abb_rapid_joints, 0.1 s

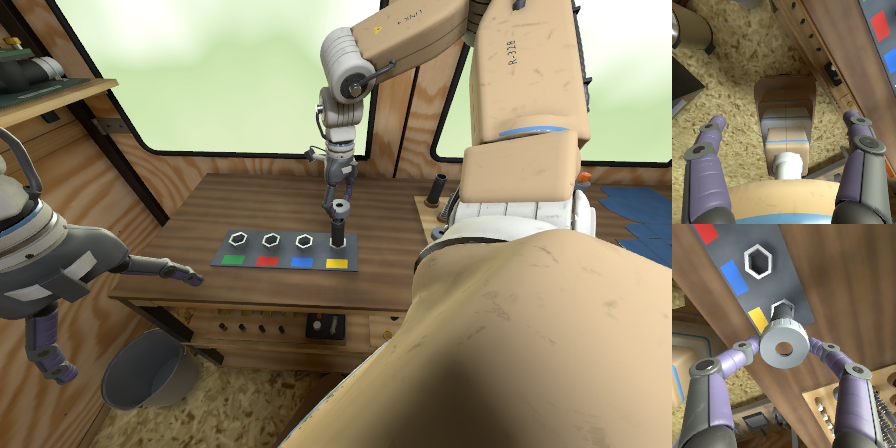R joints -26 134 20 118 -57 25 -133, 336 -411 169, 0 0 -100, 13 -99 0, 46, tips 0 -32 146, 0 31 146. L joints 135 -12 -107 81 -71 45 -86, 347 -2 253, 0 0 -100, 0 -100 0, 126, tips 0 75 146, 0 -74 147. Torso joints 430. Base. Head -52 45. Camera 78 -67 541, 43 -56 -71, -79 -62 0
T_ROB_R: MoveAbsJ [-25.9,133.9,19.8,117.6,-57.3,25.5,-133.3], vmax, fine, tool0;
T_ROB_R: g_MoveTo 46.2;
T_ROB_R: Set_thumb [0.0,-31.7,145.6];
T_ROB_R: Set_index [0.0,31.1,146.2];
T_ROB_L: MoveAbsJ [134.8,-11.6,-106.5,81.0,-70.8,44.8,-85.9], vmax, fine, tool0;
T_ROB_L: g_MoveTo 126.1;
T_ROB_L: Set_thumb [0.0,74.6,146.0];
T_ROB_L: Set_index [0.0,-74.0,146.6];
Set_torso [430.1];
Set_base [0.0,0.0,0.0];
Set_head [-52.0,45.0];

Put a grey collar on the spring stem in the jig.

T_ROB_R: MoveAbsJ [-26.8,133.8,19.8,117.6,-56.8,24.8,-133.1], vmax, fine, tool0;
T_ROB_R: g_MoveTo 31.7;
T_ROB_R: Set_thumb [0.0,-15.1,140.9];
T_ROB_R: Set_index [0.0,6.1,138.5];
T_ROB_L: MoveAbsJ [134.8,-11.6,-106.6,80.9,-70.8,44.8,-85.9], vmax, fine, tool0;
Set_base [0.2,0.1,0.0];
